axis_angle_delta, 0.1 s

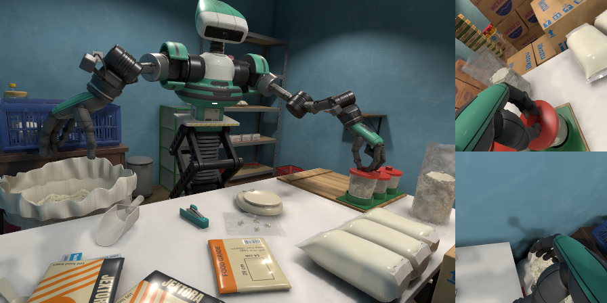R 554 -589 932, 15 -9 -98, -53 -85 -1, 85, tips 15 -3 124, 21 97 126, 4 97 126, -13 98 122, -27 94 107. L 708 211 876, -1 0 -100, -93 -36 0, 12, tips 16 -35 123, 24 -60 124, 6 -64 125, -10 -43 56, -22 -42 51. Base. Camera 1207 -572 1083, -85 49 -22, 48 87 7

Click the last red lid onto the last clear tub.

right position: 0.0 0.0 0.0; gripper: 8.5; thumb: 0.0 0.0 0.1; index: 0.0 0.0 0.0; middle: 0.0 0.0 0.0; ring: 0.0 0.0 0.0; little: 0.0 0.3 -0.1
left position: -0.1 0.0 -0.5; gripper: 0.1; thumb: 0.1 -1.9 -0.8; index: -0.2 0.8 -0.3; middle: 0.0 1.2 -0.5; ring: 0.0 0.0 0.0; little: 0.0 0.0 0.0
base: 0.0 0.0 0.0
